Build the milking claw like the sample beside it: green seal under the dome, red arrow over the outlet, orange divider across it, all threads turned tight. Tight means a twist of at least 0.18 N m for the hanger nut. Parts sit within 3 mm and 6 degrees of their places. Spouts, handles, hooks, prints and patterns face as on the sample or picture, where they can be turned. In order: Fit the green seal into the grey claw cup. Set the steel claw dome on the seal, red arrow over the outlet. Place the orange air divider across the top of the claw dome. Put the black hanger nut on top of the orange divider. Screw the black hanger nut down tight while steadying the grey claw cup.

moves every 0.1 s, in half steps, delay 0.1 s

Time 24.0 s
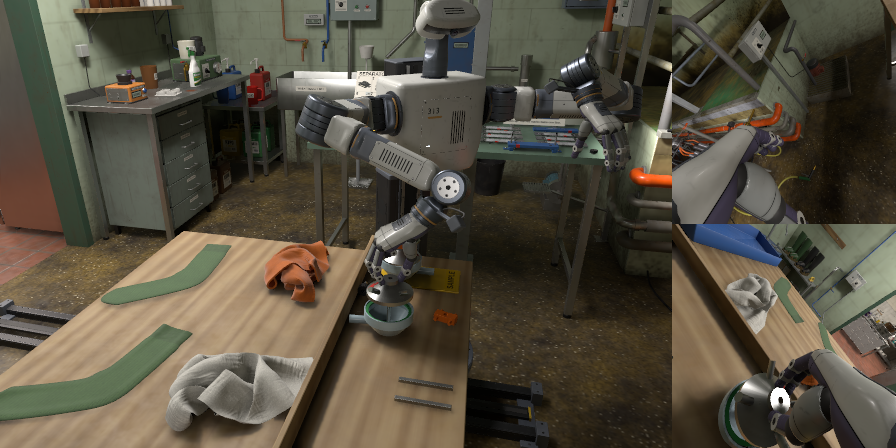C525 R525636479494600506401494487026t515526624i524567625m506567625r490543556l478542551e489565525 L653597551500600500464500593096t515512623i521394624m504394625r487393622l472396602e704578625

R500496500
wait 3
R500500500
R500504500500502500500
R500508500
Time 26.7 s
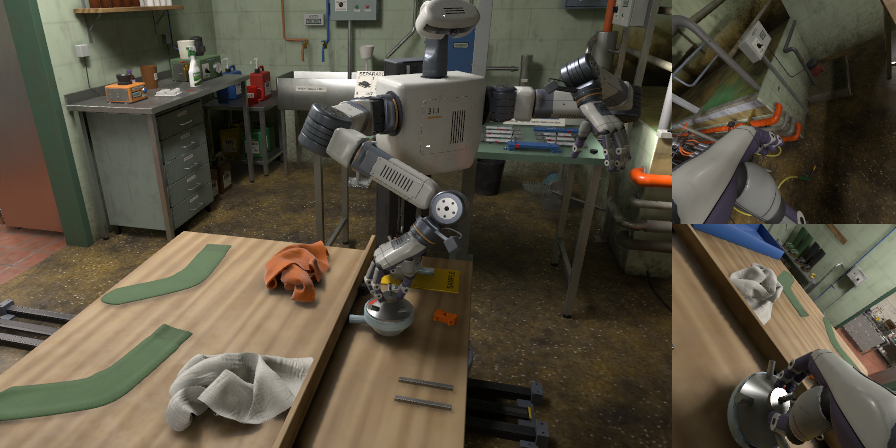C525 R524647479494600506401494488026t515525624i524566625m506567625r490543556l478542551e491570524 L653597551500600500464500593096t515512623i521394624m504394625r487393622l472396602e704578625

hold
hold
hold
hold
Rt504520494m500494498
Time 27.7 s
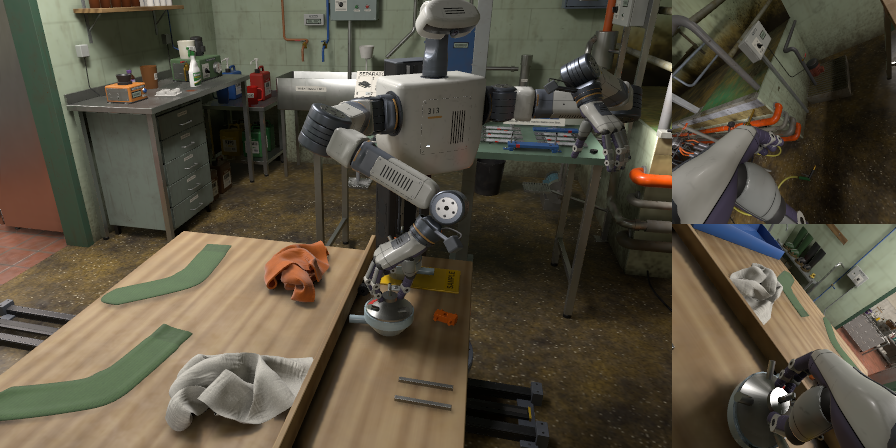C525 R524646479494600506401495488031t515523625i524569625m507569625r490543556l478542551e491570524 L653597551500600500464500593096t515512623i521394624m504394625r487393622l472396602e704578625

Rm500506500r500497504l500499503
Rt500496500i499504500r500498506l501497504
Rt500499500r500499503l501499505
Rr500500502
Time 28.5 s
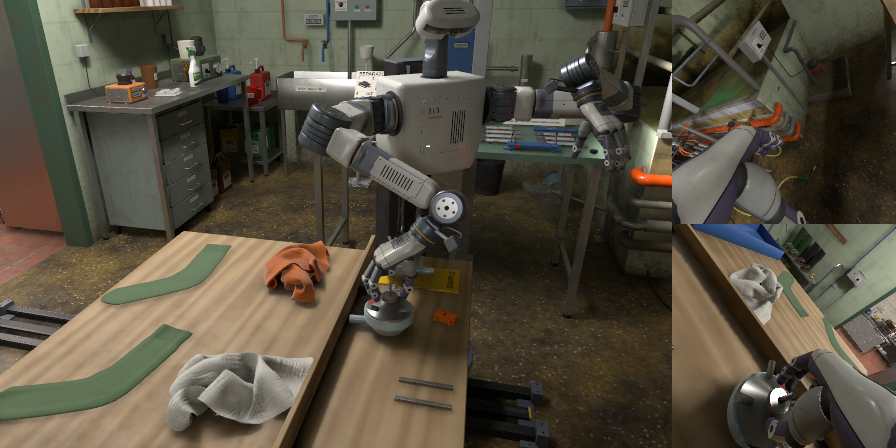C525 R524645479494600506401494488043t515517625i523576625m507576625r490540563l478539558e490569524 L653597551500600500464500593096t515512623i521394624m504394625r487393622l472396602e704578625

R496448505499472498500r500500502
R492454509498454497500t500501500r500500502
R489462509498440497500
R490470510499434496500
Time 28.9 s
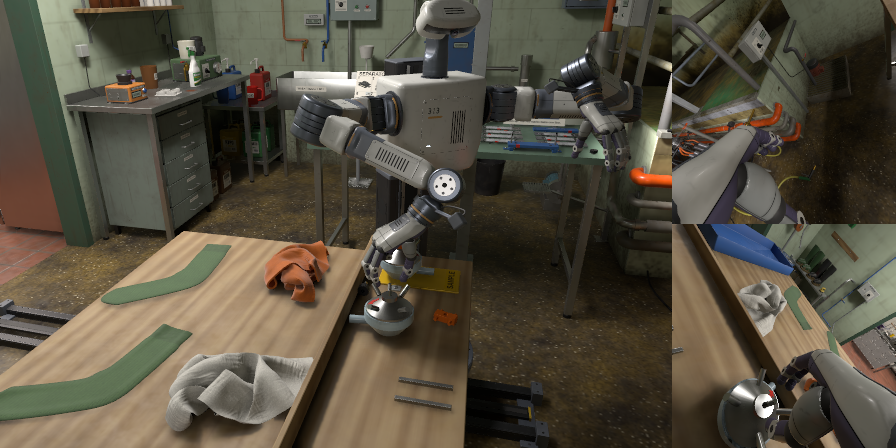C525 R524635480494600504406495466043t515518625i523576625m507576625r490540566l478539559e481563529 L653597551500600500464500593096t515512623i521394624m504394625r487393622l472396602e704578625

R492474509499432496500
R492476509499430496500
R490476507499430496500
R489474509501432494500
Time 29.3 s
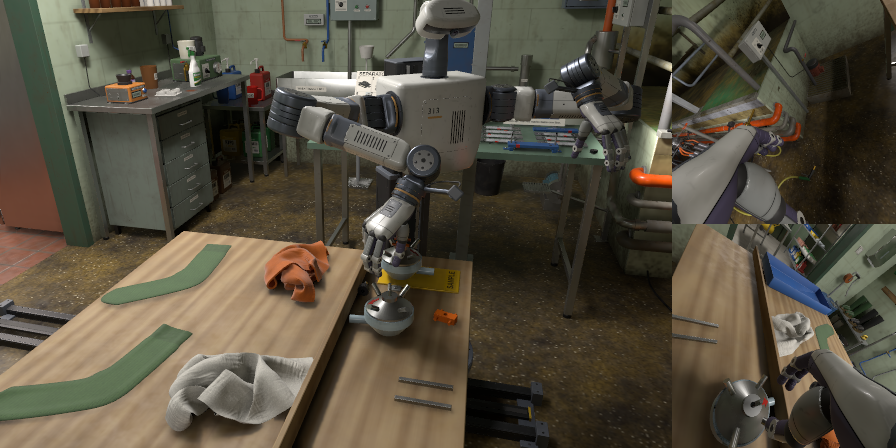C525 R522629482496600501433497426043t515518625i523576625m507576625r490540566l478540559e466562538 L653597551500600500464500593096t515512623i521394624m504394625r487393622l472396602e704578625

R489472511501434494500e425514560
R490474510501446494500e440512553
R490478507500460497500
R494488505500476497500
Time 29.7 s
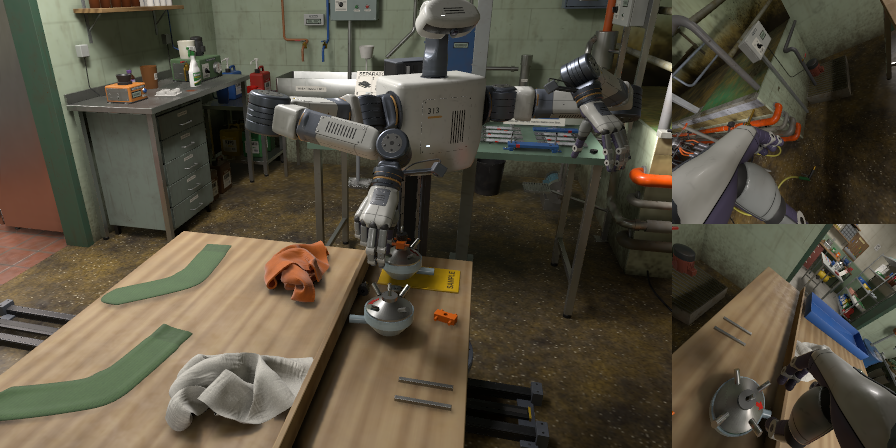C525 R520624484499600500470499405043t515518625i523576625m507576625r490540566l478540559e454565548 L653597551500600500464500593096t515512623i521394624m504394625r487393622l472396602e704578625

R497496502
R498500501500498500500
hold
hold
R500498500
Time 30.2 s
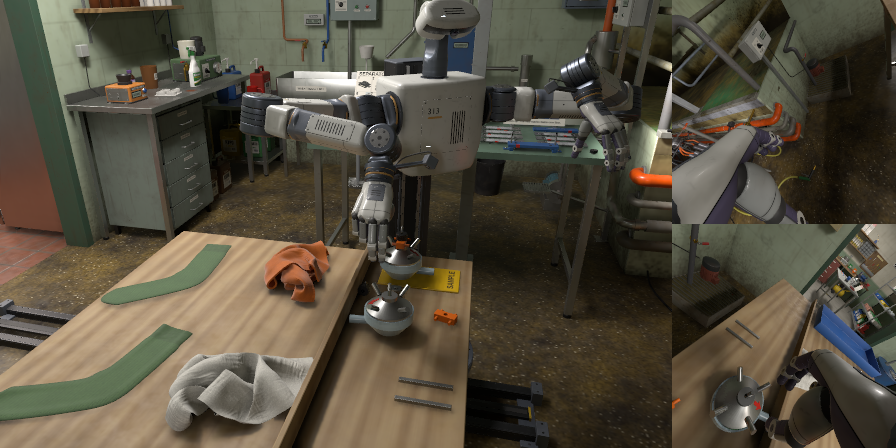C525 R519623485500600500477500403043t515518625i523576625m507576625r490540566l478540559e452566550 L653597551500600500464500593096t515512623i521394624m504394625r487393622l472396602e704578625

R500492500e500490500 L500492500e500492500
R500480500e500478500 L500480500e500478500
R500466500e500464500 L500464500e500464500
R500454500e500458500 L500454500e499456498
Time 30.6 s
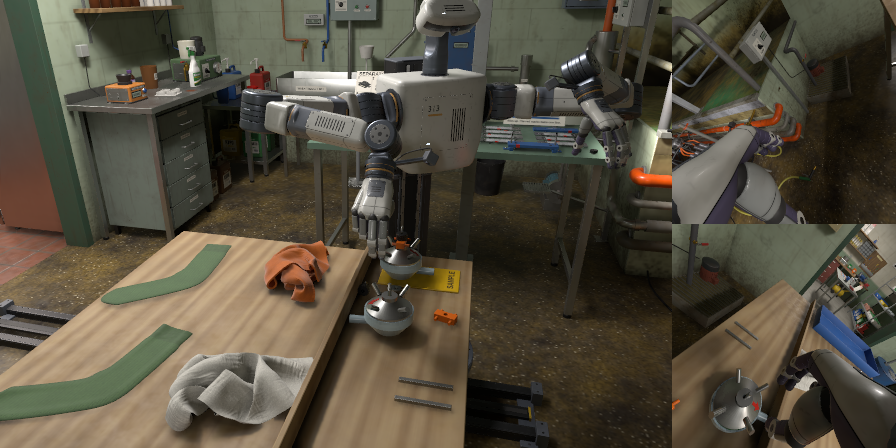C525 R519619485500600500477500403043t515518625i523576625m507576625r490540566l478540559e452562550 L653593551500600500464500593096t515512623i521394624m504394625r487393622l472396602e704574625

R500446500e500456500 L500446500e500454497
R500448500e500456500 L500450500e499454498
R500454500e500456500 L500454500e500454500
R500458500e500456500 L500458500e500456500
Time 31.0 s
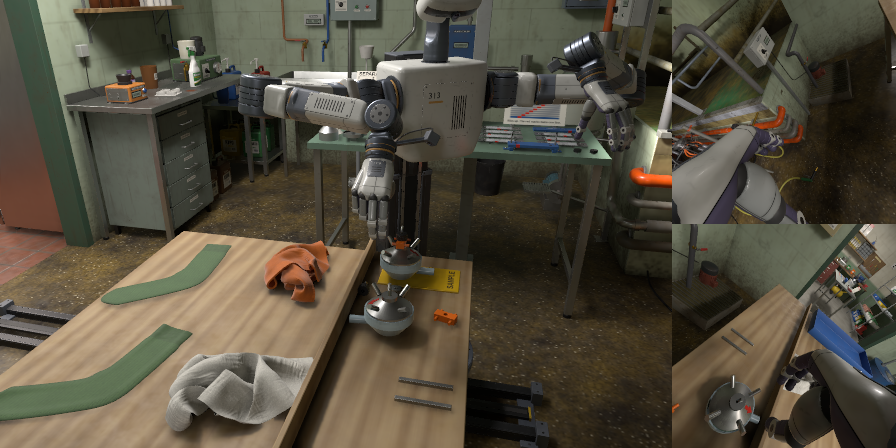C525 R519609485500600500477500403043t515518625i523576625m507576625r490540566l478540559e452553550 L653583551500600500464500593096t515512623i521394624m504394625r487393622l472396602e703565625

R500458500e500454500 L500456500e500456500
R500454500e500454500 L500454500e500456500
R500454500e500454500 L500456500e500454500
R500456500e500454500 L500456500e500454500
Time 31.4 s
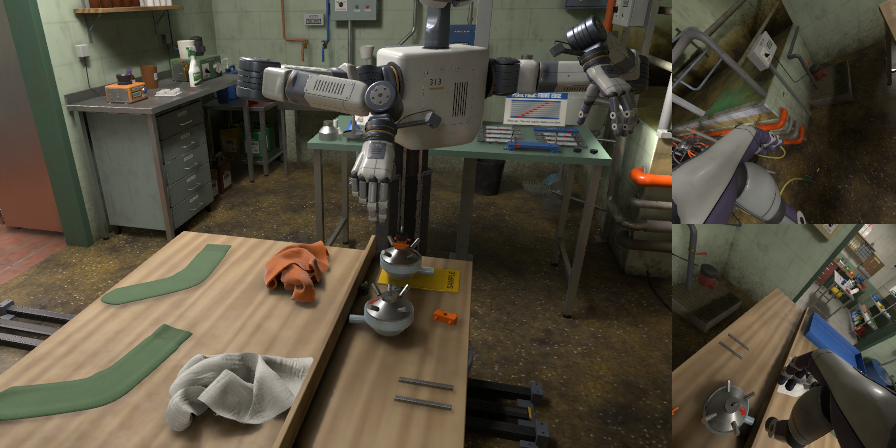C525 R519599485500600500477500403043t515518625i523576625m507576625r490540566l478540559e452543550 L653573551500600500464500593096t515512623i521394624m504394625r487393622l472396602e703556625

R500456500e500454500 L500454500e500454500
R502454499e500454500 L500454500e500454500
R500456500e500458500 L500458500e500458500
R500464500e500460500 L500464500e501462502
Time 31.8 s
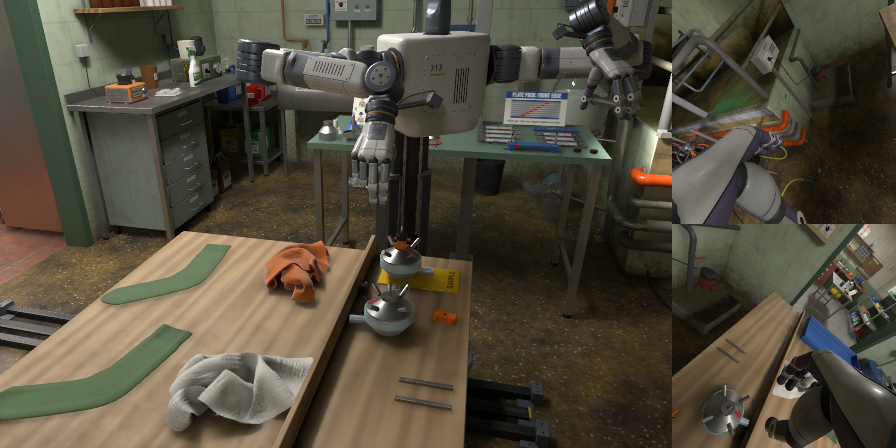C525 R519590484500600500477500403043t515518625i523576625m507576625r490540566l478540559e452534550 L653564551500600500464500593096t515512623i521394624m504394625r487393622l472396602e703546625

R500474500e500464500 L500474500e502464503
R500486500e502476499 L500486500e501478504
hold
hold
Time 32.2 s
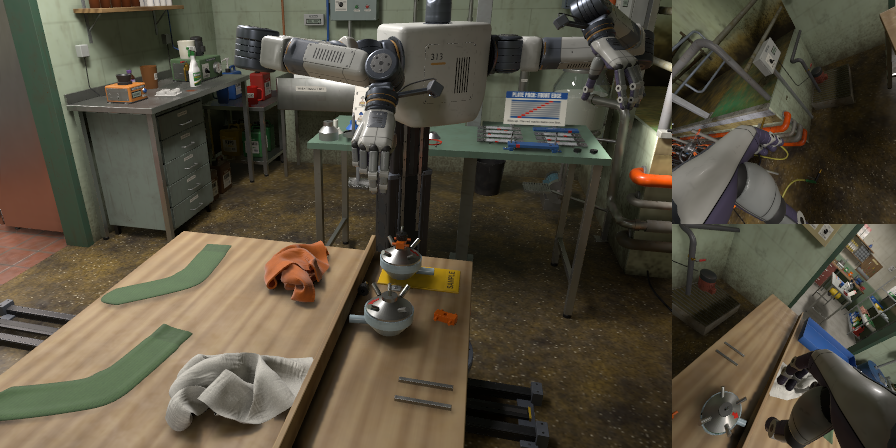C525 R519587485500600500477500403043t515518625i523576625m507576625r490540566l478540559e452529550 L653561551500600500464500593096t515512623i521394624m504394625r487393622l472396602e704542626

hold
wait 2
B501500496
B501501488
B501502476
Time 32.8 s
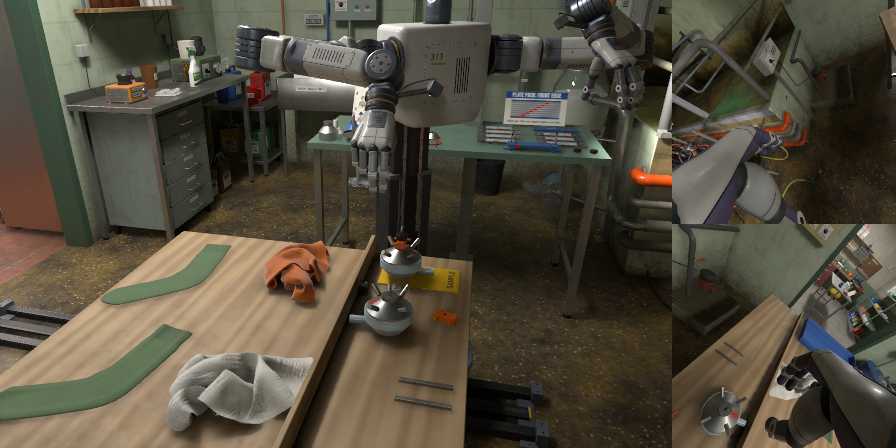C525 R518586485500600500476500403043t515518625i523576625m507576625r490540566l478540559e451529551 L653560551500600500464500593096t515512623i521394624m504394625r487393622l472396602e704542623

B502503465
B502503455
B503504447
B503505439
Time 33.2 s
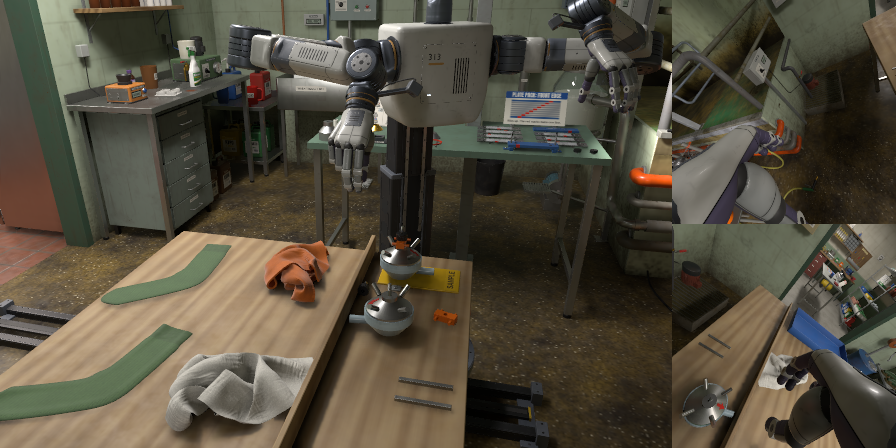C525 R503586490500600500466500406043t515518625i523576625m507576625r490540566l478540559e442529565 L644561541500600500475500597096t515512623i521394624m504394625r487393622l472396602e702542606

B503507432
B503507426
B503508421
R500500500 B503508419
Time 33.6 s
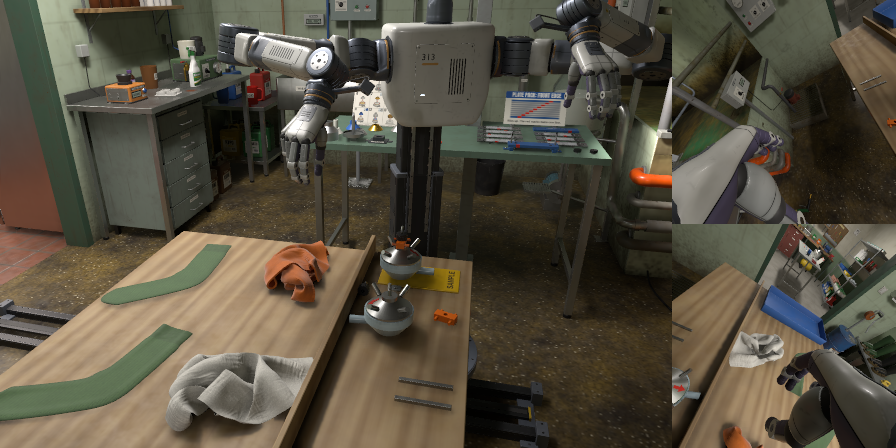C525 R476586505500600500447500415043t515518625i523576625m507576625r490540566l478540559e432529592 L625561526500600500495500600096t515512623i521394624m504394625r487393622l472396602e694542577

B503508418
B502508419
B501509420
B500508423
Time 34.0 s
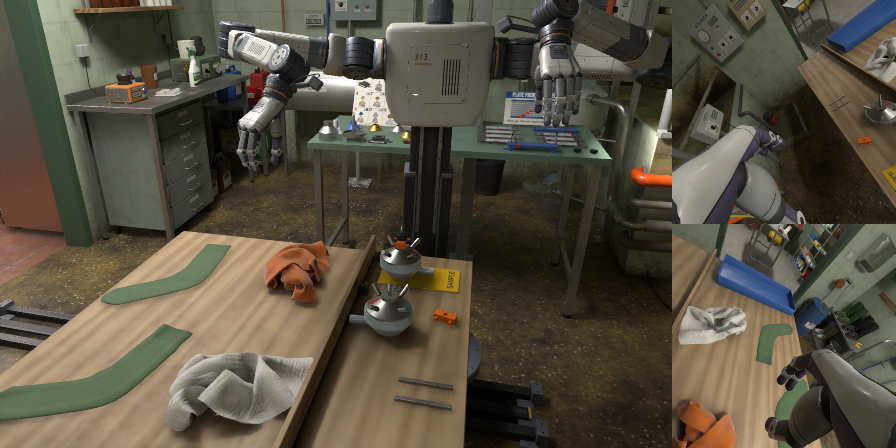C525 R450587529500600500429500430043t515518625i523576625m507576625r490540566l478540559e428529624 L599561514500600500519500598096t515512623i521394624m504394625r487393622l472396602e679542547

B500508428
B500507434
B500506441
B499505449
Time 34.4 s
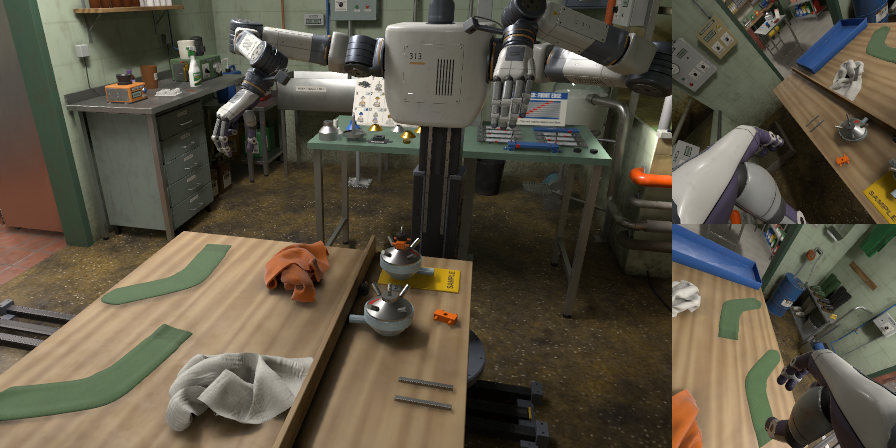C525 R433586555500600500416500446043t515518625i523576625m507576625r490540566l478540559e431529652 L576560510500600500539500592096t515512623i521394624m504394625r487393622l472396602e662542527

B499504459
B500503468
B500502480
B499501491
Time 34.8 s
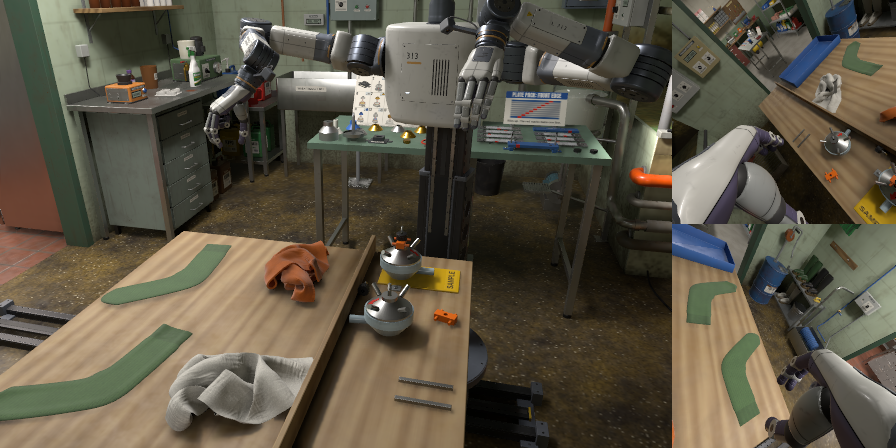C525 R426586571500600500410500456043t515518625i523576625m507576625r490540566l478540559e434529665 L563560511500600500549500587096t515512623i521394624m504394625r487393622l472396602e652542518

hold
hold
hold
hold
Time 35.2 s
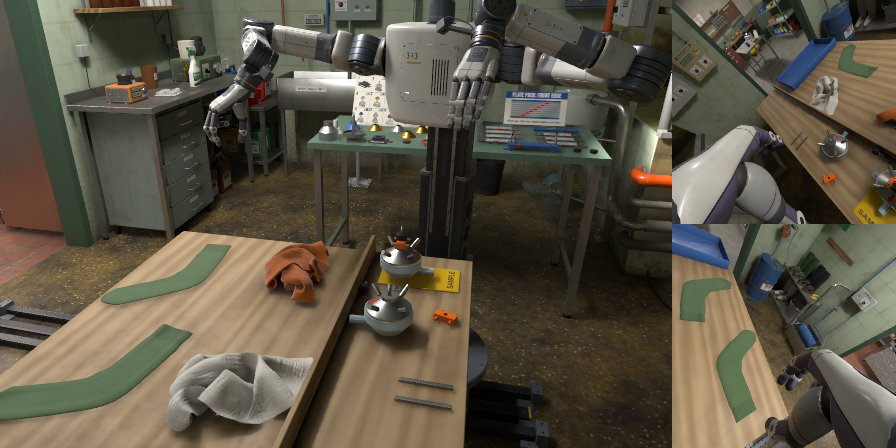C525 R426586572499600500410500457043t515518625i523576625m507576625r490540566l478540559e435529665 L563560511500600500549500587096t515512623i521394624m504394625r487393622l472396602e652542518

hold
Li499500500m500504500
Li498500500m500524497r500516501l500505502
Li496500500m501550480r500543492l502529507
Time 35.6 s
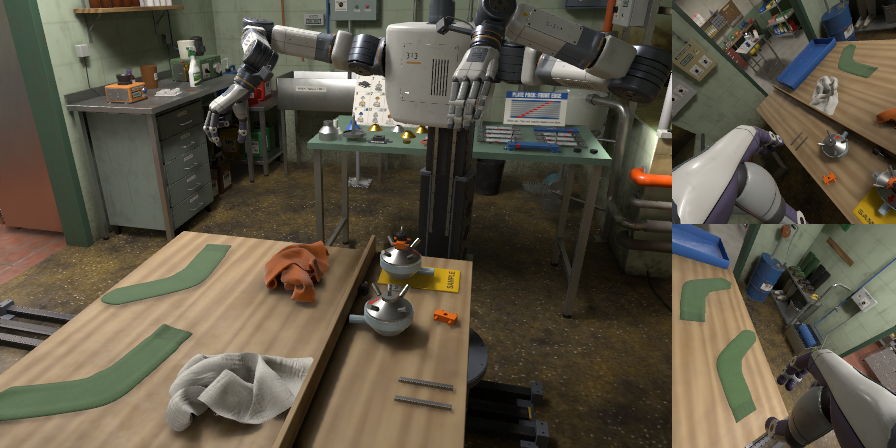C525 R426586572500600500410500457043t515518625i523576625m507576625r490540566l478540559e435529666 L562560511500600500549500587096t515512623i521394624m504397625r487394622l472396602e652542518

Li495500500m502555456r502562465l506558491
Lm502534457r503548448l507558463
Lm501512474l505532455
Lm500503492l501507467
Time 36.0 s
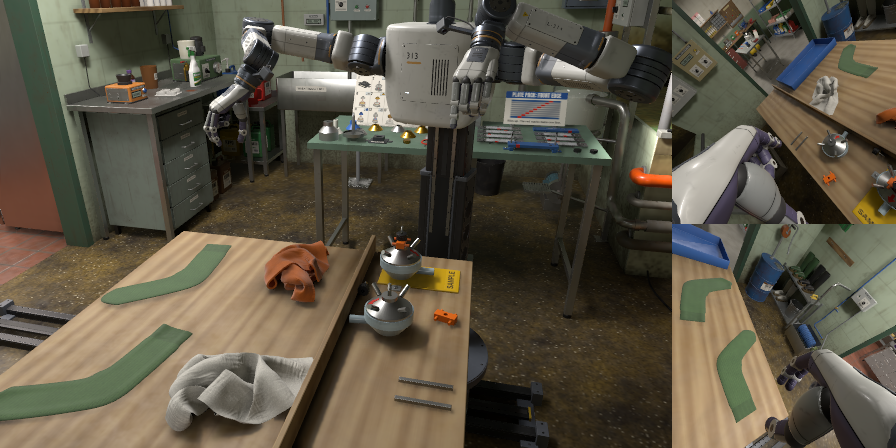C525 R426586572499600500410500457043t515518625i523576625m507576625r490540566l478540559e435529666 L562560511500600500549500587072t515512623i516396624m506455582r490460580l479460582e652542518

Lm500501495r500500495l500500489
L500502500t500497501i500503501r500499495l500500495
L498520494t500488501i500512501
L497544487t500489501i500512501
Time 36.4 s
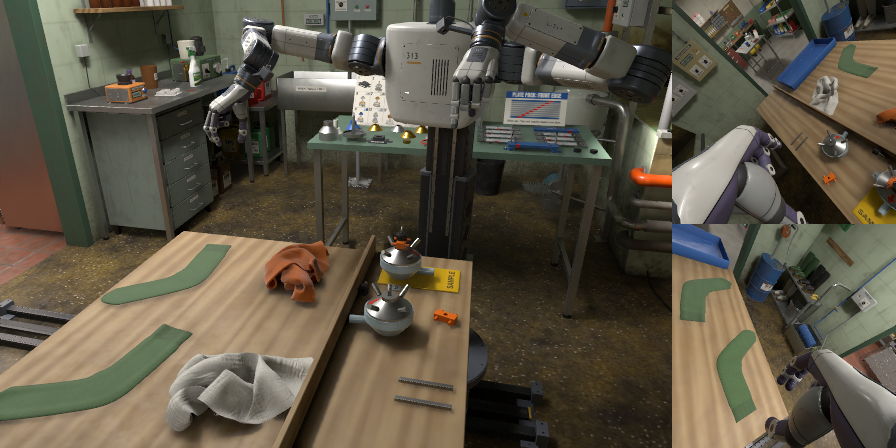C525 R426586572499600500410500457043t515518625i523576625m507576625r490540566l478540559e435529666 L562561510500600500549500587068t515511624i515398625m506456575r490460567l479461561e652542518

L496574478t500487500i500511499
L495596474t500489500i500510500
L492608470500502500500t500494500i500501500
L492610470t500488500i500511500m500500498r500500499l500500499
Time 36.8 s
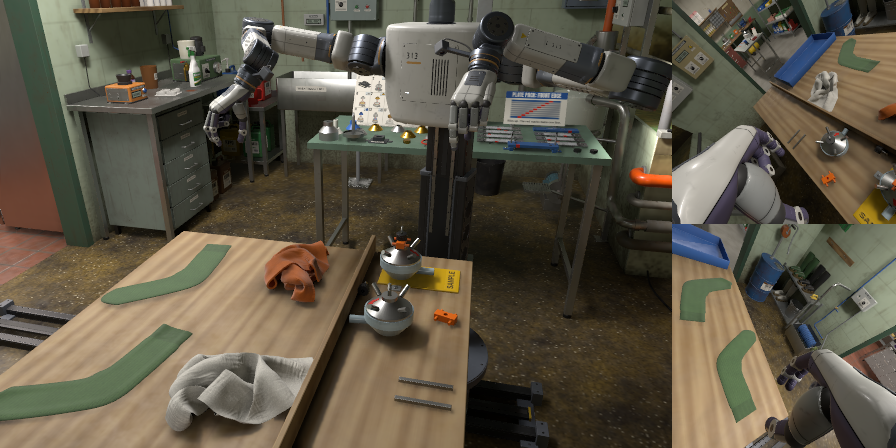C525 R426586572499600500410500457043t515518625i523576625m507576625r490540566l478540559e435529666 L561577506500600500550500587044t515494624i515414626m506456575r490460566l478461560e655550520

L492610470t500495500i500504500m500500499r499500500l501500500e510538510
L492612470498502501500e507536510
L491612469m500500501r500500501e500538507
L494612469500502500500e498542507
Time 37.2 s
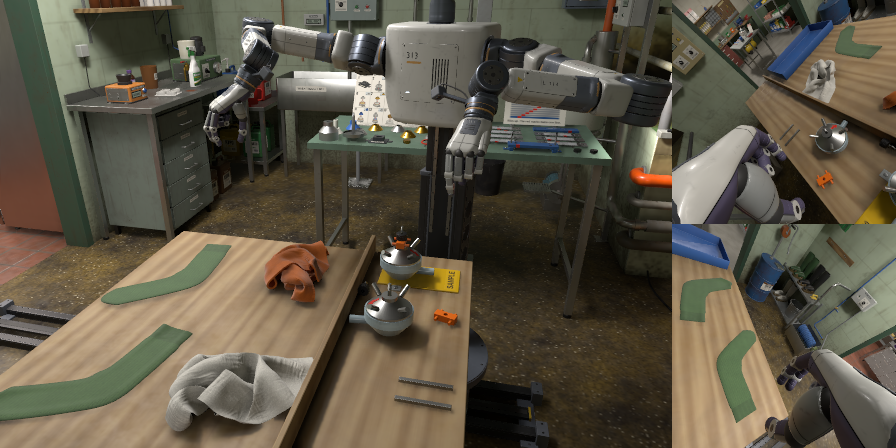C525 R426586572500600500410500457043t515518625i523576625m507576625r490540566l478540559e435529666 L560600500500600500551500586035t515488624i515419626m506456574r490460566l479461559e656558522

L492610470e491540504
L492612470e487538503
L492610470498502501500
L491608469
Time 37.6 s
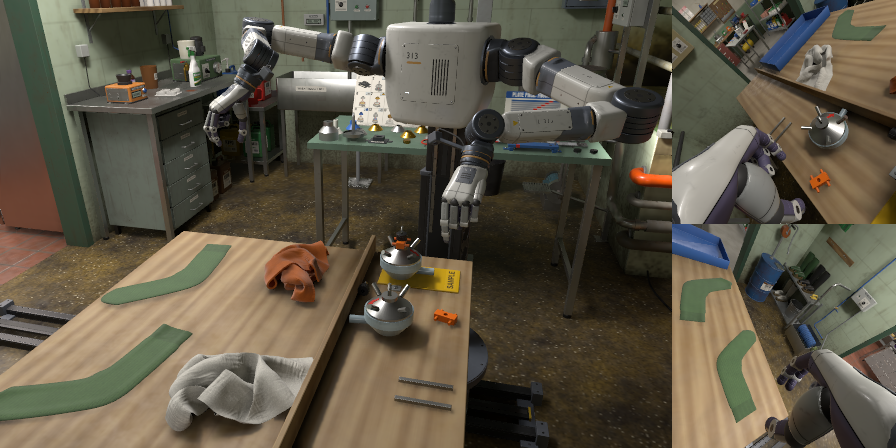C525 R426586572499600500410500457043t515518625i523576625m507576625r490540566l478540559e435529666 L558623493500600501552499586036t515488624i515419626m506456574r490460566l479461560e653566522

L492608470
L494604472
L494584479
L496560485
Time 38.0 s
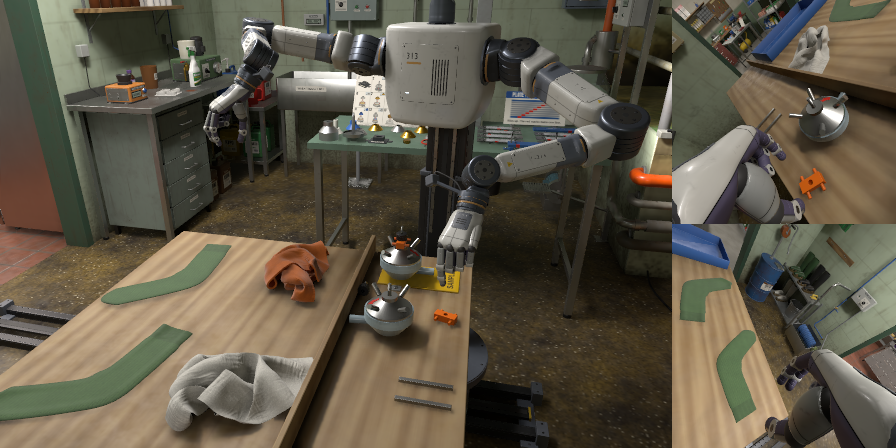C525 R426586572499600500410500457043t515518625i523576625m507576625r490540566l478540559e435529666 L557645488500600500552499585036t515488624i515419626m506456574r490460566l479461560e649575523

L497532492
hold
L500500500
hold
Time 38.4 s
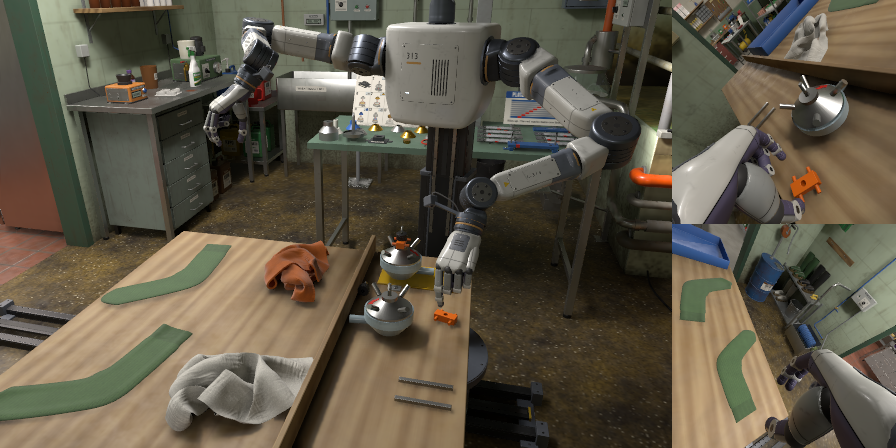C525 R426586572499600500410500457043t515518625i523576625m507576625r490540566l478540559e435529666 L556651486500600500552500585036t515488624i515419626m506456574r490460566l479461560e647578524

hold
L502518499500502500500t500495500i500505500e496500498
L502538499
L502550499t500495500i500505500
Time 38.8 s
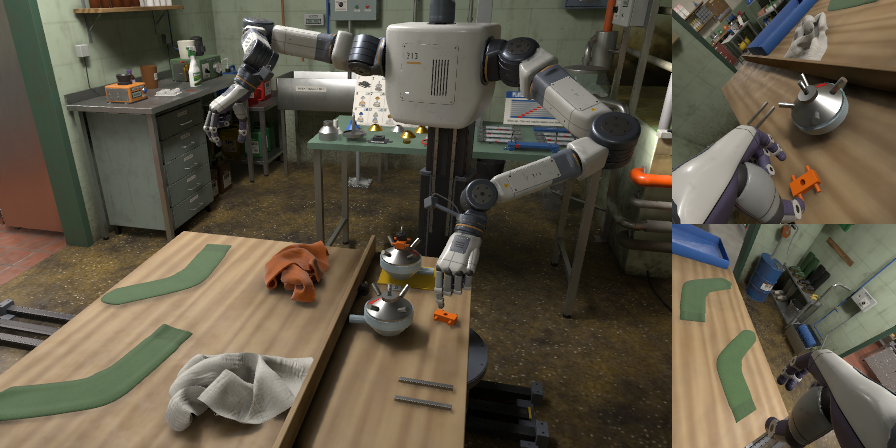C525 R426586572499600500410500457043t515518625i523576625m507576625r490540566l478540559e435529666 L556654486500600500553500585031t515485624i515422626m506456574r490460566l479461560e647578524

L502552499t500496500i500506500
L500546500t500496500i500506500
L500534500t500496500i500506500
L500518500t500496500i500506500
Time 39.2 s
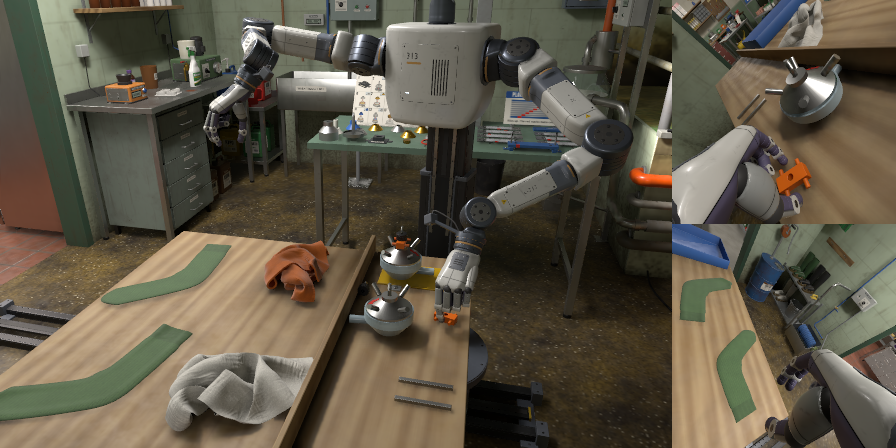C525 R426586572499600500410500457043t515518625i523576625m507576625r490540566l478540559e435529666 L557664486500600500553500585023t516481625i515429626m506456574r490460566l479461560e645583525

Lt499496500i499506500
Lt500496500i500506500
Lt500495500i500507500
Lt500495500i501507500
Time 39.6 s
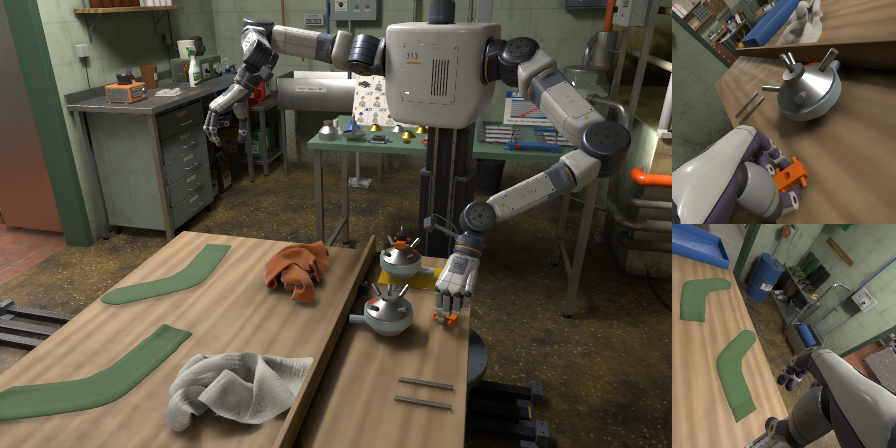C525 R426586572499600500410500457043t515518625i523576625m507576625r490540566l478540559e435529666 L557664486500600500553500585015t515476625i515436626m506456574r490460566l479461560e644583525

Lt500495500i501507500
Lt500495500i501507500
Lt500498499i500503499
Lt500493498i501508497m500500499r500500499l500500499
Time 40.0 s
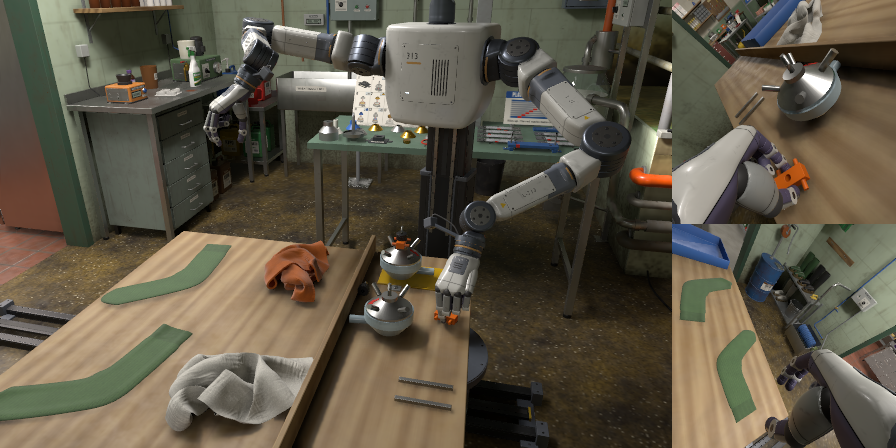C525 R426586572499600500410500457043t515518625i523576625m507576625r490540566l478540559e435529666 L557664486500600500553500585009t515473625i516441627m506456574r490460566l479461560e644583525

Lt501487496i502513495m500500497r500500497l500500497
Lt501484496i502515495
Li502514495m500500497r500500497l501500497
Li502515495m500500497r500500497l501499497
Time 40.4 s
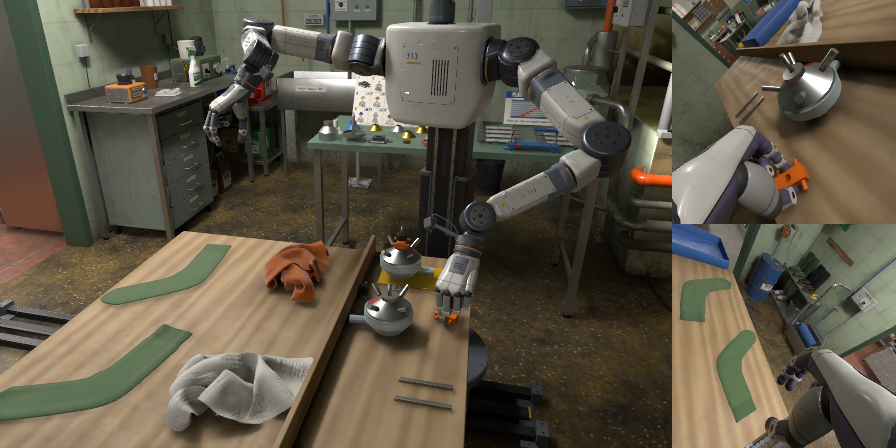C525 R426586572499600500410500457043t515518625i523576625m507576625r490540566l478540559e435529666 L557664486500600500553500585008t515472624i516442626m506456571r490460563l479461557e644583525

L498486501500502500500m500500497r500500497
L497462500500508500500m500500497r500500497l500500498
L489434496500522500500m500500497r500500497l500500498
L472414493500544500500e505436474
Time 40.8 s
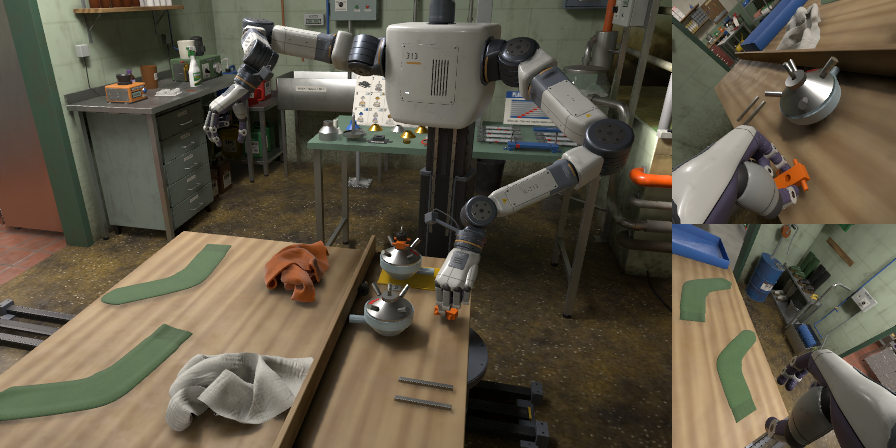C525 R426586572499600500410500457043t515518625i523576625m507576625r490540566l478540559e435529666 L556657486500600500559500581008t515472624i516442626m506456568r490460560l479460554e646579524

L456412491502564499500m500500497r500499498l500499498e492428466
L446424489502572499500e473434465
L439440486500574500500m500500497r500499498l500499499
L437450483500570500500
